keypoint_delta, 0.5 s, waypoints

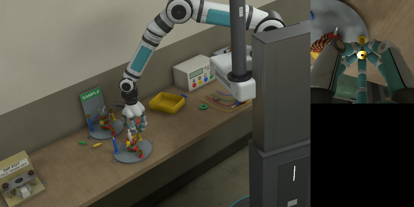R -226 999 1459, 0 100 0, 99 0 15, 20, tips 0 -18 146, 17 -5 147, 10 15 147, -11 15 147, -17 -6 146. Base. Camera 1078, -7 51 86, 99 14 0

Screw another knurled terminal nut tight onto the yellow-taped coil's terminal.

R500499500515500468485500531t500499499i501499499m500500499r499500499l499499500 B500500500
